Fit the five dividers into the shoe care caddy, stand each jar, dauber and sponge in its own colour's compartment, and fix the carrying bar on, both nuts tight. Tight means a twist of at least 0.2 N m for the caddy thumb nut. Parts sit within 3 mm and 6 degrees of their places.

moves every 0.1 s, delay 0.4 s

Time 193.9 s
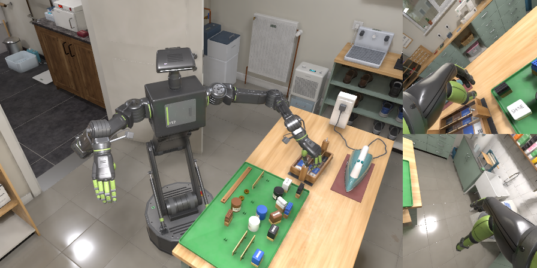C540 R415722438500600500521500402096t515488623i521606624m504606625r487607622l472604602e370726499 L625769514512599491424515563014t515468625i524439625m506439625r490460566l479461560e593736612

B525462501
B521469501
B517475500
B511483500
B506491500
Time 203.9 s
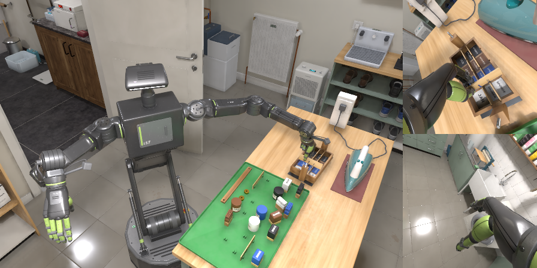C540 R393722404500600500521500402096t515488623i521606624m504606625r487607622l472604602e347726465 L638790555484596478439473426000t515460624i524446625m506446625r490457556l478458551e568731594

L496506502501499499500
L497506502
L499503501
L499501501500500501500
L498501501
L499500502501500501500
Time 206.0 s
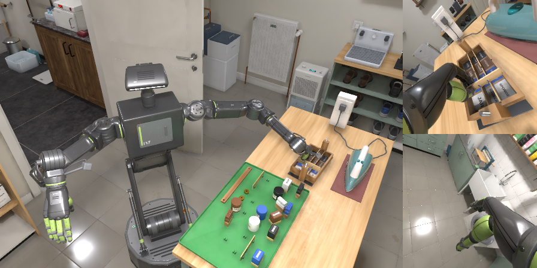C540 R393722404500600500521500402096t515488623i521606624m504606625r487607622l472604602e347726465 L636795554505600506438508422000t515460624i524446625m506446625r490457556l478458551e568736591

L499507502t501496499i500502499m500502499e500505498
L499501501500500500500t500501500i501499500m500499500
Lt500503500i501497500m500497500
Lt500505500i500495500m500495500
Lt500506500i499494500m500494500r500500503l500502504
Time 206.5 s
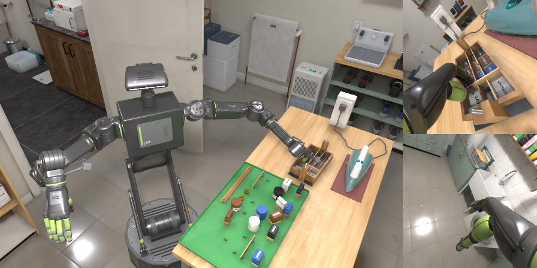C540 R393722404500600500521500402096t515488623i521606624m504606625r487607622l472604602e347726465 L636800554506599508438510423000t515459624i524446625m506446625r490457556l478458551e568737589

Lm500496500r500501503l500501503
Li500498500r500502507l501502506
Lr500501503l501500503
Lr500500502l500500503
Lr500500502l500500502
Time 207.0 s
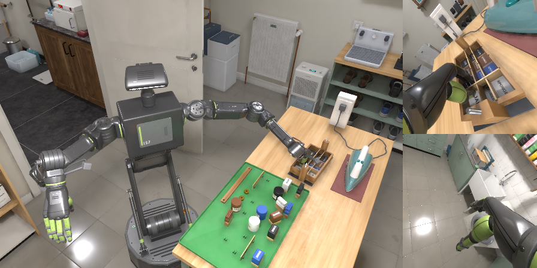C540 R393722404500600500521500402096t515488623i521606624m504606625r487607622l472604602e347726466 L636800554506599508438510423009t515465624i524441625m506440625r490457556l478459552e568737589

hold
Lr500500502
L499496501r500500502l501500501
L499484501
L498469500t500501500
L496456498500501500500r500501501l500500501
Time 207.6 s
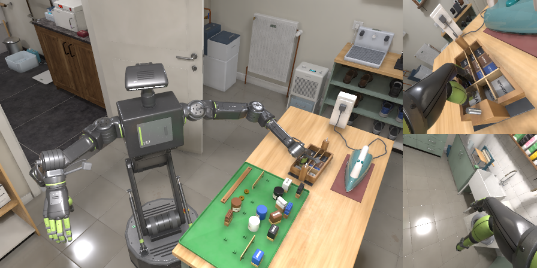C540 R393722404500600500521500402096t515488623i521606624m504606625r487607622l472604602e347726466 L636800554506599508438510423014t515467624i524439625m506439625r490459564l478461558e568737589

L493451494500503500500
L485457483500507500500
L477469471500511501500
L472482463499514501500
L469492459499515501500
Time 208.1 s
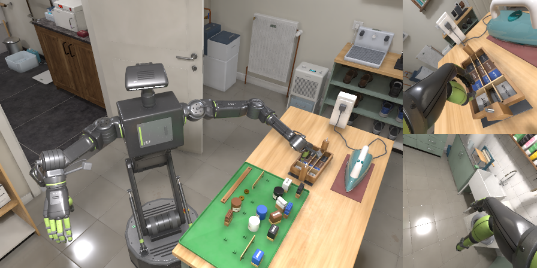C540 R393722404500600500521500402096t515488623i521606624m504606625r487607622l472604602e347726466 L635786553506599508437510423014t515468624i524439625m506439625r490460566l479461559e568734591

L468498458500516501500
L468501459500516501500
L469502459499516501500
L469503459499516502500e501509481
L469503459499516502500e501507478
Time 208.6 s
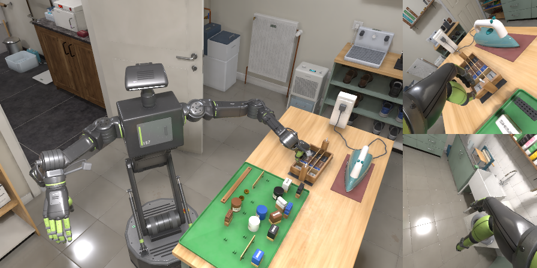C540 R393722404500600500521500402096t515488623i521606624m504606625r487607622l472604602e347726465 L620774532507600506418509443015t515468624i524439625m506439625r490460566l479461560e569734587

L469502459499516501500
L468502458499516501500
L469502458499516501500
L469502459500516501500
L469503459500516501500
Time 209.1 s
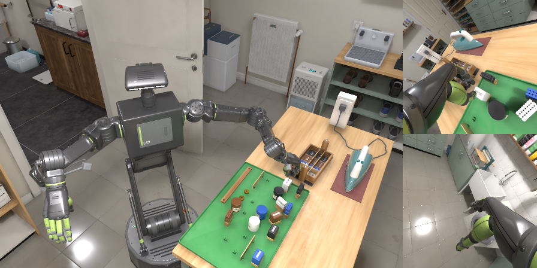C540 R392722404500600500521500402096t515488623i521606624m504606625r487607622l472604602e347726466 L604776511506600503406506468015t515468624i524439625m506439625r490460566l479461560e570738579

L469503459500516502500
L469502459500516502500
L469502459499516501500
L469502458499516501500e490503469
L469503458500516501500
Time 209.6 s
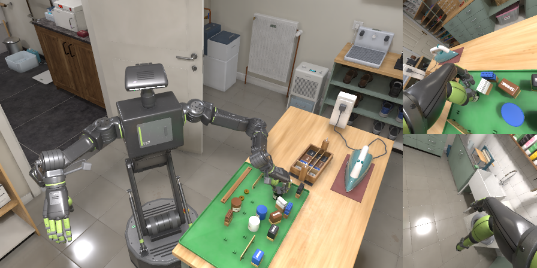C540 R392722404500600500521500402096t515488623i521606624m504606625r487607622l472604602e347726466 L585778484504600502400504501015t515468624i524439625m506439625r490460566l479461560e567746560

L470502459500516501500
L470502459500516501500
L470503459500516501500
L470509460499515501500
L473516464499514501500
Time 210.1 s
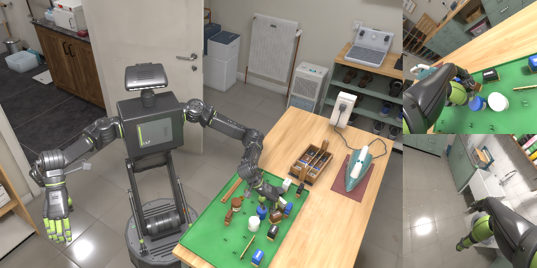C540 R392722404500600500521500402096t515488623i521606624m504606625r487607622l472604602e347726466 L570780463502600501404502529015t515468624i524439625m506439625r490460566l479461560e563748546

L482523477500510501500e487506485
L491525489500505501500e493507494
L498516497
L500505501499500500500
hold
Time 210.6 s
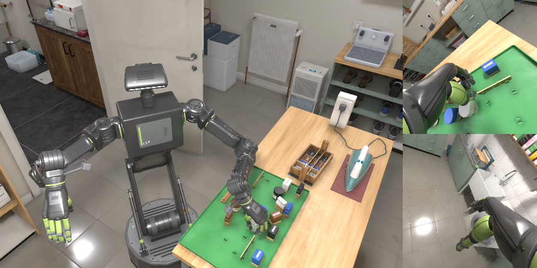C540 R392722404500600500521500402096t515488623i521606624m504606625r487607622l472604602e347726466 L554785441501600502416500555015t515468624i524439625m506439625r490460566l479461560e553750529

hold
hold
hold
L502500502
hold
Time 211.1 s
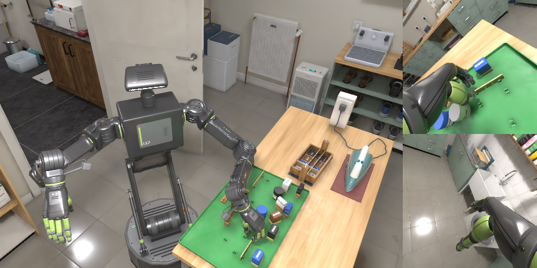C540 R392722404500600500521500402096t515488623i521606624m504606625r487607622l472604602e347726466 L553791439500600501418499557015t515468624i524439625m506439625r490460566l479461560e551752528

L501499502
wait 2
L502506501
L503514501
L502518501499501500500
L501518500
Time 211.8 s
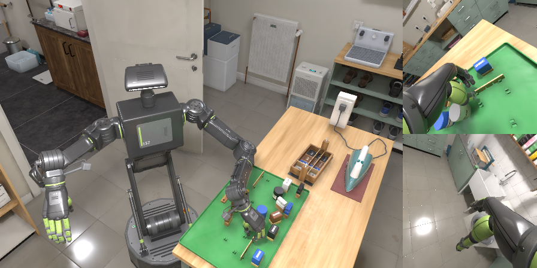C540 R392722404500600500521500402096t515488623i521606624m504606625r487607622l472604602e347726466 L553791439500600501418499557015t515468624i524439625m506439625r490460566l479461560e552752528

L501516501
L500513501
L500507501
hold
hold
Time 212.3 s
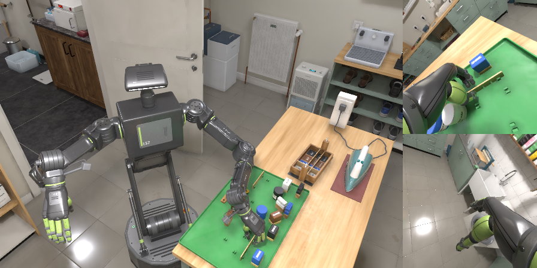C540 R392722404500600500521500402096t515488623i521606624m504606625r487607622l472604602e347726466 L554800439500600500418500557015t515468624i524439625m506439625r490460566l479461560e551756530

L500499502t500496500i500504500m500504500
hold
Lt500496500i500504500m500504500
Lt500496500i500505500m500504500
Lt500496500m500504500
Lt500496500i500505500m500505500
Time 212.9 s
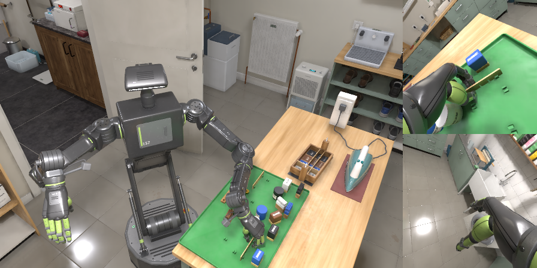C540 R392722404500600500521500402096t515488623i521606624m504606625r487607622l472604602e347726466 L554803439500600500418500557013t515467624i524439625m506439625r490460566l479461560e550757530

Lt500498500m500505500
Lt501496499i499503499m500502499l500500499
Lt501489496i498504498m499504497r500500497l500500497
Lt502484494i498506497m499506496l501500497
L500499502t501488495r500500497
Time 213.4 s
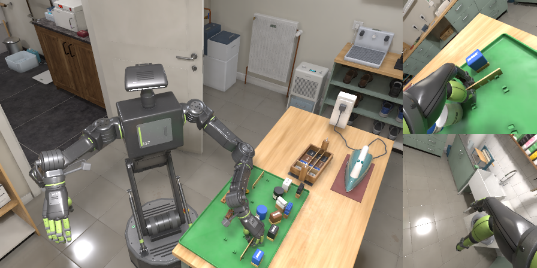C540 R392722404500600500521500402096t515488623i521606624m504606625r487607622l472604602e347726466 L554803439500600500418500557001t515462625i525446626m506446626r490460566l479461560e550757530

L500493502t502488495i498507497r500500497l501499498
L500487502t501490496l500500498
L500484501500500500500t501489496r500500497l500500498
L500486501t501492497i499505498m500504498r500500497l500500498
L500492501l500499498
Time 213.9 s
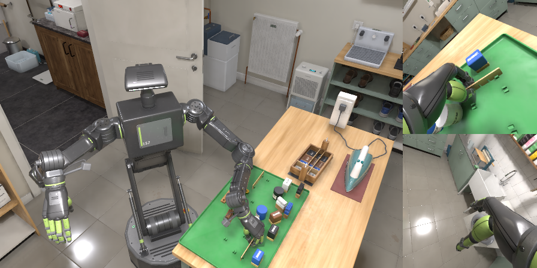C540 R392722404500600500521500402096t515488623i521606624m504606625r487607622l472604602e347726466 L554803439500600500418500557000t515460624i524446625m506445625r490460563l479461557e550757530

L500497501r500499498l500499498
Lr500499498l500499498
hold
L500498501
L500490501r499499499l500499499
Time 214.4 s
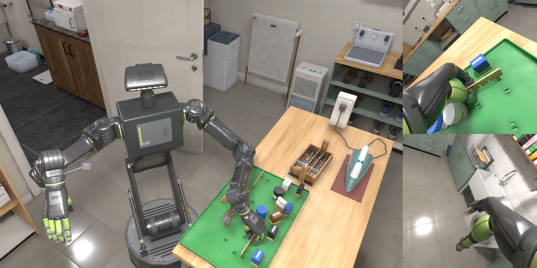C540 R392722404500600500521500402096t515488623i521606624m504606625r487607622l472604602e347726466 L554797439500600501418500557000t515461624i524447625m506446625r490460559l479460553e551755529

L501481501
L501472502
L500467502r500498499e503484495
L500470501e502484495
L500477501
L500487501
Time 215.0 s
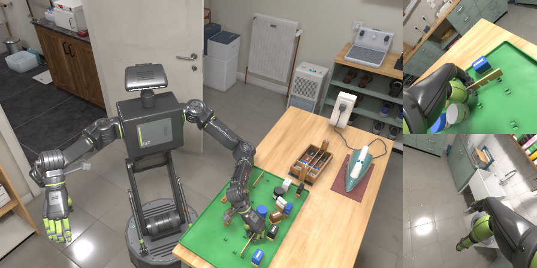C540 R392722404500600500521500402096t515488623i521606624m504606625r487607622l472604602e347726466 L554791439500600501418500557000t515461623i524447625m506446625r490459556l478458551e552752529

hold
hold
hold
B498503503
B494513512
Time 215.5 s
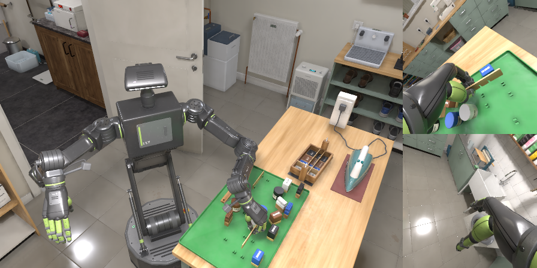C540 R392722404500600500521500402096t515488623i521606624m504606625r487607622l472604602e347726466 L554780439500600501418500557000t515461623i524447625m506446625r490457556l478458551e552747527

B487526524
B481538534
B476546541
B474550545
B474549545
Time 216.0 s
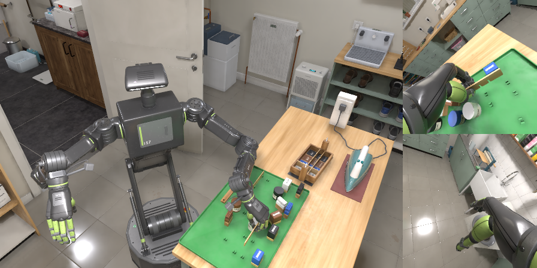C540 R400723406501600501524501403096t515488623i521606624m504606625r487607622l472604602e355726467 L561780447501600501416500554000t515461623i524447625m506446625r490457556l478458551e558747536

B477544540
B482535532
B488523522
B494510510
hold
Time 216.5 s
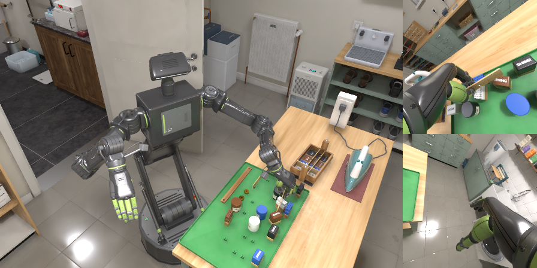C540 R447721428499600500540500408096t515488623i521606624m504606625r487607622l472604602e389726478 L598780494500600500408500540000t515461623i524447625m506446625r490457556l478458551e579747579

hold
hold
hold
hold
hold
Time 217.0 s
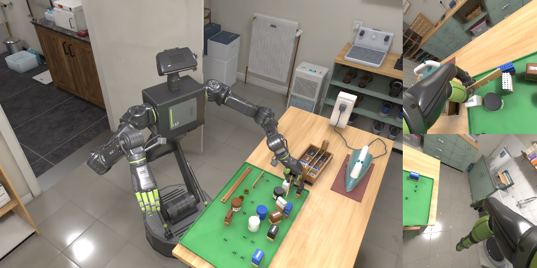C540 R456722432500600500543500410096t515488623i521606624m504606625r487607622l472604602e398726482 L604780505500600501407500536000t515461623i524447625m506446625r490457556l478458551e582747590

hold
L499499500
hold
L500498502500499500500
L506495511500495501500
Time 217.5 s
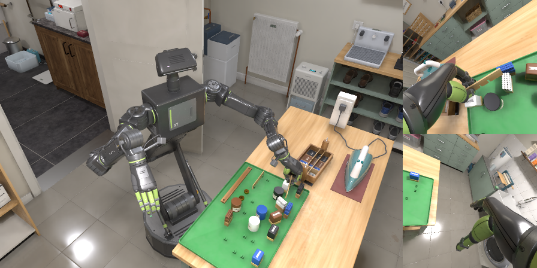C540 R456722433500600500544500410096t515488623i521606624m504606625r487607622l472604602e397726481 L605780505500600501407500536000t515461623i524447625m506446625r490457556l478458551e582747590

L513492520500490502500
L518490527500485503500
L520488529501483504500
L521487530501483504500
L520487530500483504500t500492498i499504499
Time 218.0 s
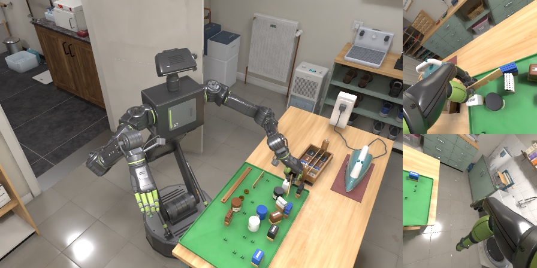C540 R456722432500600500543500410096t515488623i521606624m504606625r487607622l472604602e397726481 L607778509499600501404499528000t515461623i524447625m506446625r490457556l478458551e583746592

L520488531500483504500
L520488531500483504500
L520488530499483504500t501491497i499505498m499505497e505491510
L520488530499483504500
L520489531499483504500
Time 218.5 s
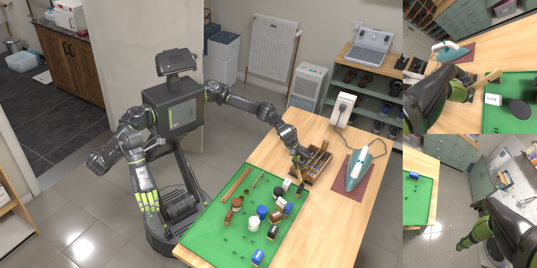C540 R456722432500600500543500410096t515488623i521606624m504606625r487607622l472604602e397726481 L618772525491600500400491496000t514461624i524446625m506446625r490457556l478458551e586744598

L520490531499482503500
L519492530499483503500
L519494530498483503500
L519498530498483503500
L519503531498483503500
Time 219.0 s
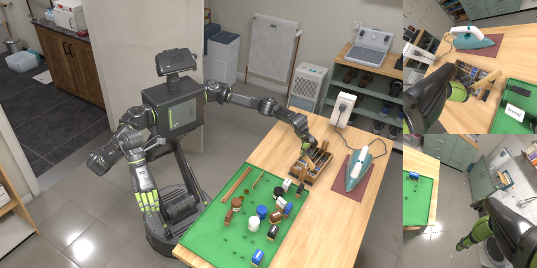C540 R456722433500600500543500410096t515488623i521606624m504606625r487607622l472604602e397726481 L629766541485599493408484464000t514461624i524447625m505446624r490457556l478458551e588740604

L519511531498483503500
L519520530498483502500
L516532525498486502500e500509511
L512541519498489501500e499512511
L506541512499493500500t501490497i499505498m500505498
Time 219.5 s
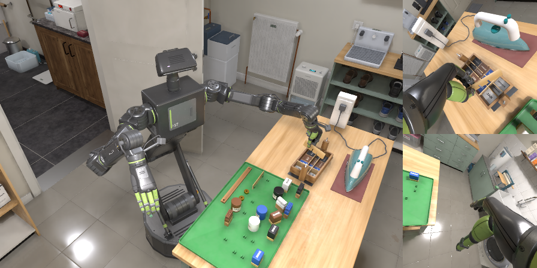C540 R456722433500600500543500410096t515488623i521606624m504606625r487607622l472604602e397726481 L640767557483597484426476437000t514461624i524447625m505446624r490457556l478458551e590739610

L502535506500497500500t500491497m500504498
L500520502
L499506500m500505498
hold
L499498501
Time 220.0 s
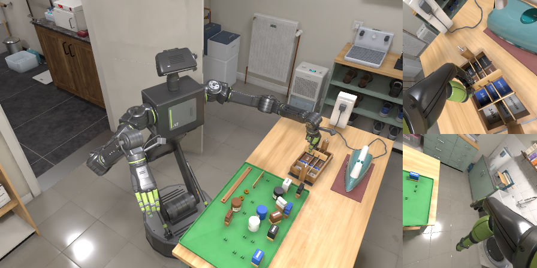C540 R456722433500600500543500410096t515488623i521606624m504606625r487607622l472604602e397726481 L646788566484596479439473425000t514461624i524447625m506446625r490457555l478458551e589746616

Lt501491497
hold
hold
L499498500
hold
hold
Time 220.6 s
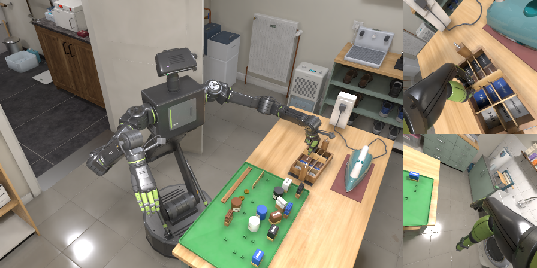C540 R456722433500600500543500410096t515488623i521606624m504606625r487607622l472604602e397726481 L646790566484596479439473425000t514461624i524447625m506446625r490457556l478458551e588747616

hold
L497502501499498501500
L496506501499496502500
L498506501500497502500
L499504500
L499502500500500501500
L499501502
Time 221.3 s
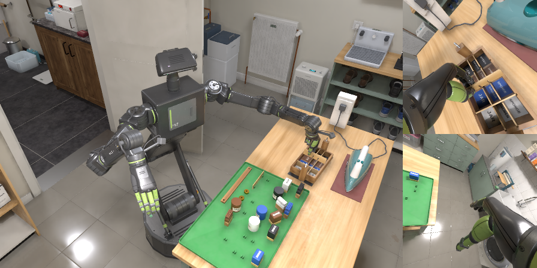C540 R456722433500600500543500410096t515488623i521606624m504606625r487607622l472604602e397726481 L646790566484596478440473425000t514461624i524447625m506446625r490457556l478458551e588747616

L499500503501500501500
L500500503501500500500
L500499501502500498500
L499499501505500496500
L497499499509500493500
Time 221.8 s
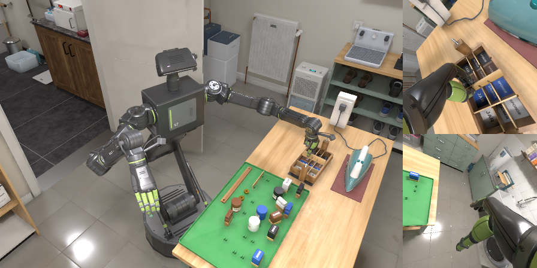C540 R456722433500600500543500410096t515488623i521606624m504606625r487607622l472604602e397726481 L646793566482596478443471423000t514461624i524447625m506446625r490457555l478458551e588748614

L496500497512500490500
L494502495514500488500
L494503495514499488500
L496501497509500493500
L498499499503500498500
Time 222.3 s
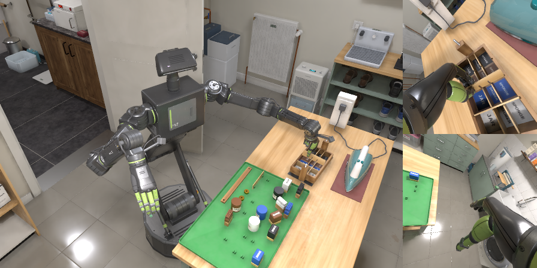C540 R456722433500600500543500410096t515488623i521606624m504606625r487607622l472604602e397726481 L646793566489599488441484421000t514461624i524447625m506446625r490457555l478458551e588748612

L499499501
hold
hold
hold
L499500501
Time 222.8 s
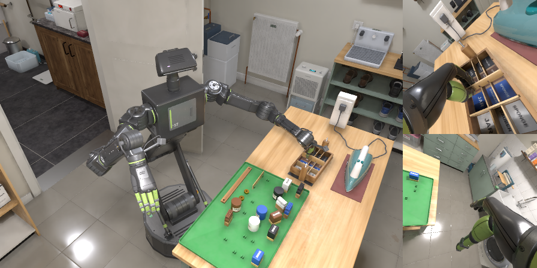C540 R456722432500600500543500410096t515488623i521606624m504606625r487607622l472604602e397726481 L644794565503600504441505420000t514461624i524447625m506446625r490457556l478458551e587750608

hold
hold
hold
L499505501502500500500t502486495i498507497m500508496
L499510500503500500500t502485494i498508497
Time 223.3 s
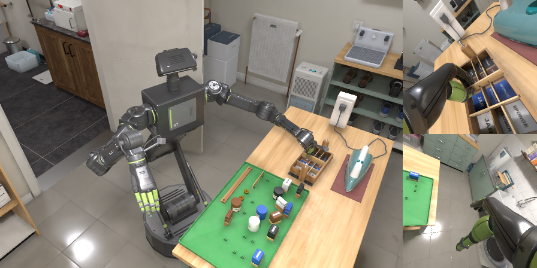C540 R456722433500600500543500410096t515488623i521606624m504606625r487607622l472604602e397726481 L644794565503600504441505420000t514461624i524447625m506446625r490457556l478458551e587750608

L499512500503500501500t502483493m499509495
L499511501t501486495i498507497m499507496
L499507501t500496499i499502499m500503499
Lt500502500i500499500m501499500
Lt500503500i500497500m500497500
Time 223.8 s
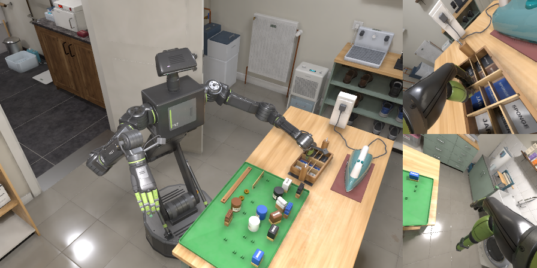C540 R456722433500600500543500410096t515488623i521606624m504606625r487607622l472604602e397726481 L644798565502600508441507420000t515460624i524447625m506446625r490457555l478458551e586751605

Lt500505500i500495500m500495500
Lt500506500i500493500m500494500r500502504l501502503
Lt501504500r500501503l500501503
Lr500502506l500501504
Ll500501502
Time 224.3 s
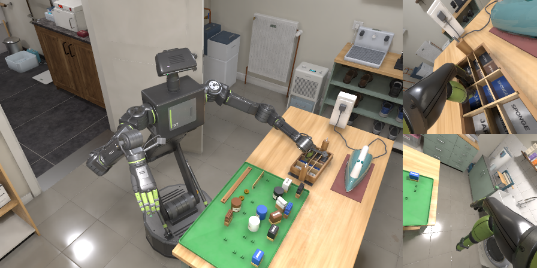C540 R456722433500600500543500410096t515488623i521606624m504606625r487607622l472604602e397726481 L644800565502600508441507420003t514463624i524445625m507444625r490457555l478458551e585752605

Ll501502504
Lr500500502
Lr500500502l501501503
Lr500500502
Lr500500502
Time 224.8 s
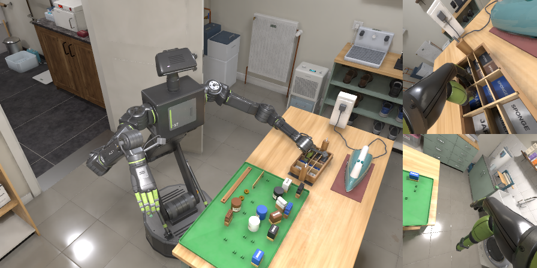C540 R456722433500600500543500410096t515488623i521606624m504606625r487607622l472604602e397726481 L644800565502600508441507420014t515467624i524439625m507439625r490460562l478460555e585752605

Lr500500502l500500501
L499492501
L499479501
L494469499500503500500
L485466495499509500500e506489512
L478473492499514500500e505492517
L474485491499517500500e504497515
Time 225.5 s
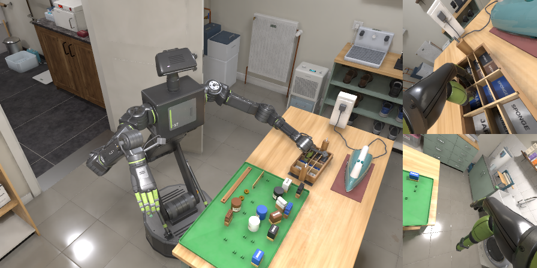C540 R456722433500600500543500410096t515488623i521606624m504606625r487607622l472604602e397726481 L644798565502600508441508420014t515468624i524439625m507439625r490460566l479461559e586751605

L471494490500518501500e502500514
L472498489500518501500
L472499489499517501500
L472499490499517501500
L472498490499518501500
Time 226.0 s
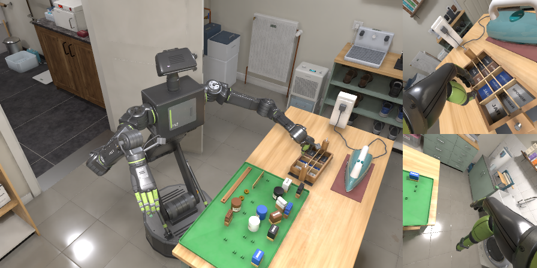C540 R456722433500600500543500410096t515488623i521606624m504606625r487607622l472604602e397726481 L636785561503600506426507433014t515468624i524439625m507439625r490460566l479461559e588748613

L473498490499518501500
L473499490500517501500
L472500489500517501500
L472499489499518501500
L472499489499518501500
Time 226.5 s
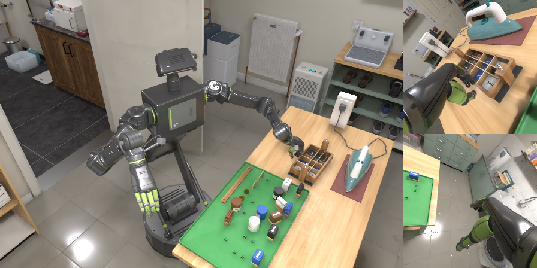C540 R456722433500600500543500410096t515488623i521606624m504606625r487607622l472604602e398726481 L619785554504600504407505464014t515468624i524439625m507439625r490460566l479461559e588749620

L473499490500518501500e501497502
L473499490500518501500
L473498490499517501500
L472499489499517501500
L472500489500518501500
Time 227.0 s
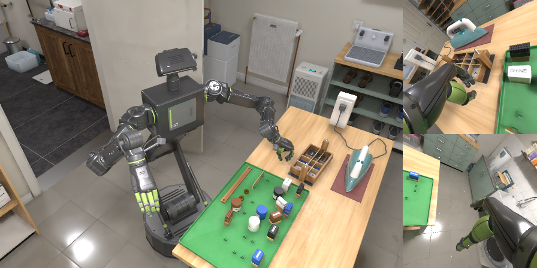C540 R456722433500600500543500410096t515488623i521606624m504606625r487607622l472604602e398726481 L603785547503600502400503498014t515468624i524439625m507439625r490460566l479461559e588749622

L473500490500518501500
L473500490500517501500
L472502489500517501500
L476508491500516501500
L483516494500512501500
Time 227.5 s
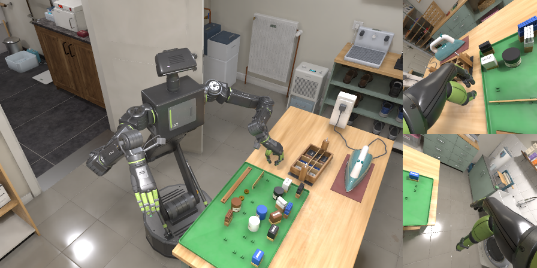C540 R456722432500600500543500410096t515488623i521606624m504606625r487607622l472604602e398726481 L588785541502600501405502532014t515468624i524439625m507439625r490460566l479461559e588750621

L490515497500506501500
L496507499499502500500
hold
L500499502500500500500
hold
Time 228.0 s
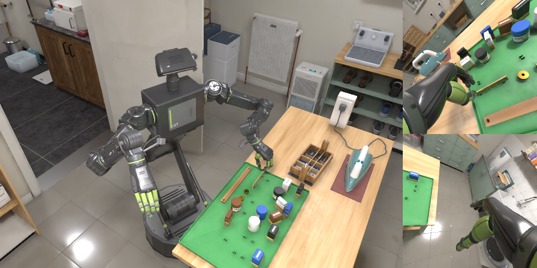C540 R456722432500600500543500410096t515488623i521606624m504606625r487607622l472604602e398726481 L576789536501600501417501555014t515468624i524439625m507439625r490460566l479461559e587753620

L501503501
L502510501499500501500
L502516502
L502519502e498503503
L501518501
L500515501
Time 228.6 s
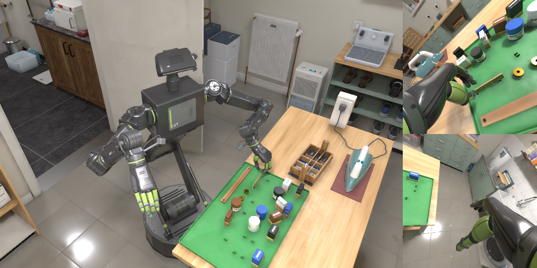C540 R456722432500600500543500410096t515488623i521606624m504606625r487607622l472604602e398726481 L575792536501600501418501557014t515468624i524439625m507439625r490460566l479461559e586754620

L500511501
hold
hold
hold
Lt500496500i500504500m500505500
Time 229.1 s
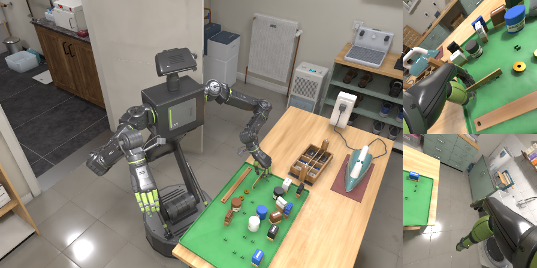C540 R456722432500600500543500410096t515488623i521606624m504606625r487607622l472604602e398726481 L576801536500600500418500557014t515468624i524439625m507439625r490460566l479461559e585756622

hold
Li500504500m500505500
Lt500497500i500505500m500501499
Lt500497500m499501499
Lt500497500i500502500
Lt500497500i500500499
